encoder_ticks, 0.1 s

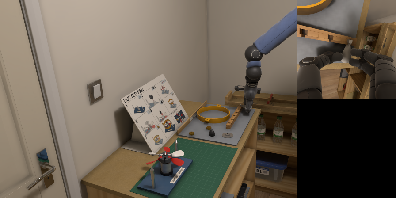R joints 85 82 -125 102 -50 -34 -167, 523 -782 30, 13 -39 -91, 4 -91 40, 17, tips 0 -21 158, 15 19 160, -15 18 160. Torso joints 929. Base. Camera 359 820 705, 42 -84 -35, -91 -41 -10
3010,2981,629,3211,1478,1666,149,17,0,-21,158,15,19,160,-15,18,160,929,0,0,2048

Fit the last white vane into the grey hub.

3018,2990,636,3220,1462,1665,149,2,0,-17,157,15,15,159,-15,14,159,929,0,0,2048
